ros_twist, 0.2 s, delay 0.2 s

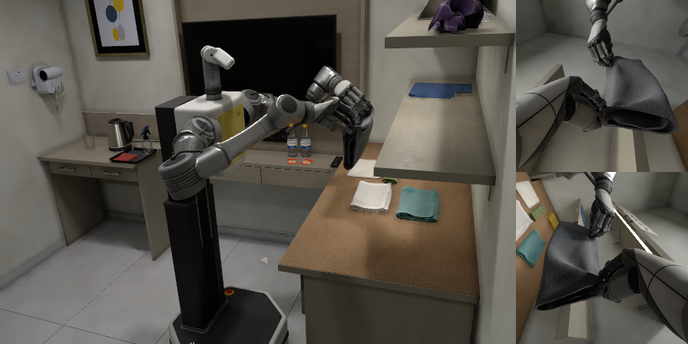R 624 -209 482, 78 15 -61, 15 90 41, 2, tips 19 51 133, 26 70 135, 7 68 136, -11 63 131. L 622 32 481, 78 -16 -61, -13 90 -41, 1, tips 19 -50 133, 26 -68 136, 6 -65 136, -11 -60 131. Base. Camera 884 -1544 887, -37 86 -36, 93 37 -7

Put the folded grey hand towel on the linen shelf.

right_twist: {linear: {x: 0.058, y: -0.001, z: 0.074}, angular: {x: 0.00, y: 0.00, z: 0.00}}
right_gripper: {position: 0.000}
right_thumb: {thumb_x: 0.000, thumb_y: 0.000, thumb_z: 0.000}
right_index: {index_x: 0.000, index_y: 0.000, index_z: 0.000}
right_middle: {middle_x: 0.000, middle_y: 0.000, middle_z: 0.000}
right_ring: {ring_x: 0.000, ring_y: 0.000, ring_z: 0.000}
left_twist: {linear: {x: 0.057, y: -0.002, z: 0.074}, angular: {x: 0.00, y: 0.00, z: 0.00}}
left_gripper: {position: 0.000}
left_thumb: {thumb_x: 0.000, thumb_y: 0.000, thumb_z: 0.000}
left_index: {index_x: 0.000, index_y: 0.000, index_z: 0.000}
left_middle: {middle_x: 0.000, middle_y: 0.000, middle_z: 0.000}
left_ring: {ring_x: 0.000, ring_y: 0.000, ring_z: 0.000}
cmd_vel: {linear: {x: 0.000, y: 0.000}, angular: {z: 0.00}}
